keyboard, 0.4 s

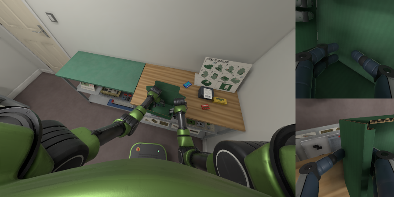R 231 877 334, -29 95 9, -91 -31 29, 3, tips 0 -7 142, 12 14 145, -12 14 145. L 134 874 425, 56 82 -12, -80 57 19, 22, tips 0 20 145, 12 -19 146, -12 -18 147. Base. Camera 1702, 0 87 50, 100 0 0

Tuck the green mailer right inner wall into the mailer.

R> r2 w1 x3 L> a6 r37 w1 z29
